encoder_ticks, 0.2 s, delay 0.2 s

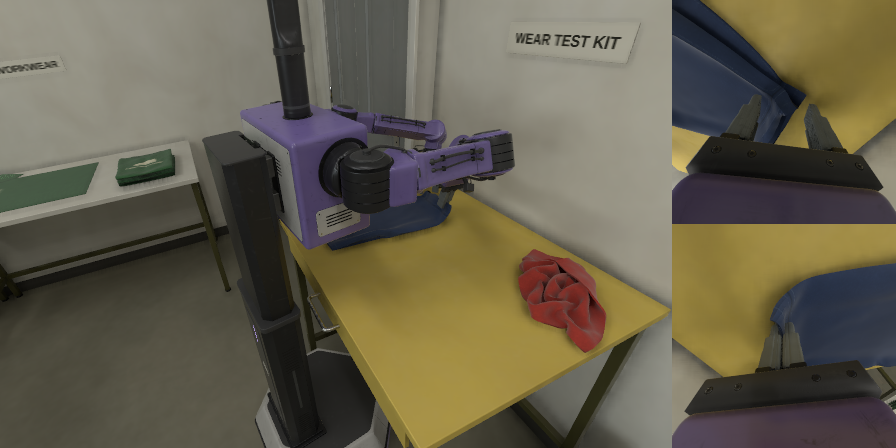R joints 90 12 68 69 -49 -71 -14, 550 14 894, -6 24 -97, -99 10 9, 6. L joints 79 19 85 50 -48 -100 -36, 597 140 881, -21 -15 -97, 97 -11 -20, 62. Torso joints 803. Base. Camera -258 -740 1502, 39 75 -53, 86 -50 -8
3074,2182,2820,2830,1486,1239,1890,6,2944,2268,3018,2615,1499,912,1643,62,803,0,0,2048

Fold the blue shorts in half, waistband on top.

3075,2183,2820,2830,1486,1240,1890,4,2934,2261,3012,2608,1491,930,1633,62,803,0,0,2048
